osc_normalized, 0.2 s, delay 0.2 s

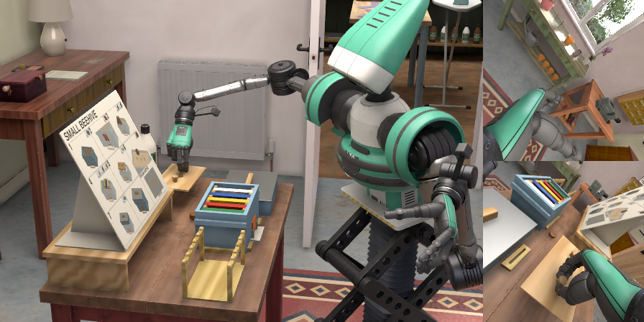R 410 -555 95, 3 -2 -100, 53 85 -1, 10, tips 15 33 124, 24 58 125, 7 59 125, -10 40 59, -21 40 53. L 356 537 335, 98 -5 -17, 2 -92 39, 96, tips 15 12 123, 21 -106 124, 4 -106 125, -13 -107 122, -28 -104 102. Base. Camera 1140 1511 952, -39 -85 -36, -91 41 0

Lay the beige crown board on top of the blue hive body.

[-0.015, 0.106, 0.224, 0.003, 0.000, 0.007, 1.00, 0.000, 0.000, 0.000, 0.000, -0.007, 0.002, 0.000, 0.000, 0.000, 0.000, 0.000, 0.000, -0.001, 0.003, -0.006, 0.000, 0.000, 0.000, 0.000, 0.000, 0.000, -1.00, 0.000, 0.000, 0.000, 0.000, 0.000, 0.000, 0.000, 0.000, 0.000, 0.000, 0.000, 0.000, 0.000, 0.000, 0.000, 0.000, 0.000, 0.000]
